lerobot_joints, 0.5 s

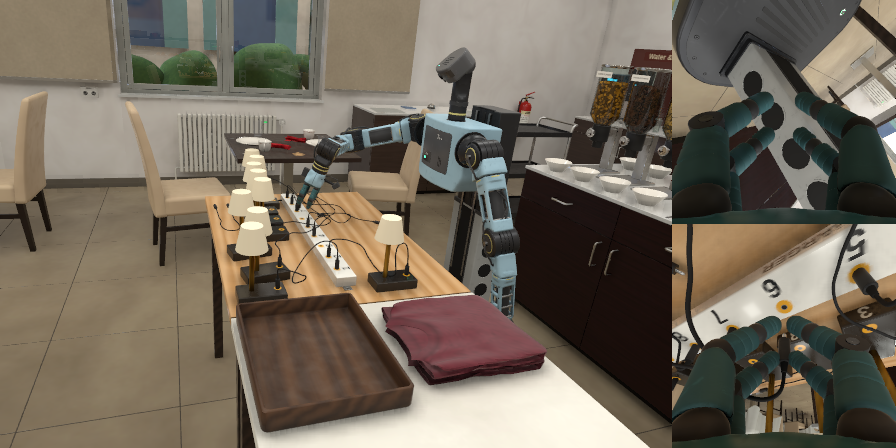R joints 73 23 -76 86 54 -94 -4, 565 -103 898, 30 -16 -94, 45 89 0, 3, tips 18 -10 131, 19 10 131, -19 11 132, -19 -11 131. L joints -6 33 -97 33 7 51 -146, -26 224 473, -10 -77 -63, 66 -53 53, 17, tips 19 17 131, 19 -17 131, -19 -16 131, -19 17 131. Torso joints 667. Base. Camera 966 1540 1465, -29 -89 -36, -96 28 7
{"right_j1.pos": 72.9, "right_j2.pos": 23.1, "right_j3.pos": -76.3, "right_j4.pos": 86.2, "right_j5.pos": 53.5, "right_j6.pos": -94.4, "right_j7.pos": -4.3, "right_grip.pos": 3, "right_thumb_x.pos": 18.4, "right_thumb_y.pos": -9.6, "right_thumb_z.pos": 131.2, "right_index_x.pos": 18.6, "right_index_y.pos": 9.9, "right_index_z.pos": 131.0, "right_middle_x.pos": -18.6, "right_middle_y.pos": 11.4, "right_middle_z.pos": 131.5, "right_ring_x.pos": -18.6, "right_ring_y.pos": -11.3, "right_ring_z.pos": 131.5, "left_j1.pos": -5.6, "left_j2.pos": 33.2, "left_j3.pos": -97.3, "left_j4.pos": 33.0, "left_j5.pos": 6.7, "left_j6.pos": 50.5, "left_j7.pos": -146.0, "left_grip.pos": 15, "left_thumb_x.pos": 18.6, "left_thumb_y.pos": 16.8, "left_thumb_z.pos": 131.2, "left_index_x.pos": 18.6, "left_index_y.pos": -16.6, "left_index_z.pos": 131.1, "left_middle_x.pos": -18.6, "left_middle_y.pos": -16.4, "left_middle_z.pos": 131.0, "left_ring_x.pos": -18.6, "left_ring_y.pos": 16.7, "left_ring_z.pos": 131.1, "t1.pos": 666.8, "forward.pos": 0.0, "left.pos": 0.0, "turn_left.pos": 0.0}

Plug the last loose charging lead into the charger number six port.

{"right_j1.pos": 72.5, "right_j2.pos": 23.4, "right_j3.pos": -76.8, "right_j4.pos": 86.6, "right_j5.pos": 52.9, "right_j6.pos": -93.7, "right_j7.pos": -4.6, "right_grip.pos": 3, "right_thumb_x.pos": 18.4, "right_thumb_y.pos": -9.8, "right_thumb_z.pos": 131.2, "right_index_x.pos": 18.6, "right_index_y.pos": 10.1, "right_index_z.pos": 131.1, "right_middle_x.pos": -18.6, "right_middle_y.pos": -13.7, "right_middle_z.pos": 118.5, "right_ring_x.pos": -18.6, "right_ring_y.pos": 12.6, "right_ring_z.pos": 118.5, "left_j1.pos": -5.6, "left_j2.pos": 33.2, "left_j3.pos": -97.3, "left_j4.pos": 33.0, "left_j5.pos": 6.7, "left_j6.pos": 50.4, "left_j7.pos": -146.0, "left_grip.pos": 16, "left_thumb_x.pos": 18.6, "left_thumb_y.pos": 16.4, "left_thumb_z.pos": 130.7, "left_index_x.pos": 18.6, "left_index_y.pos": -17.2, "left_index_z.pos": 130.6, "left_middle_x.pos": -18.6, "left_middle_y.pos": -16.8, "left_middle_z.pos": 131.1, "left_ring_x.pos": -18.6, "left_ring_y.pos": 16.5, "left_ring_z.pos": 131.1, "t1.pos": 666.8, "forward.pos": 0.2, "left.pos": 0.1, "turn_left.pos": 0.0}
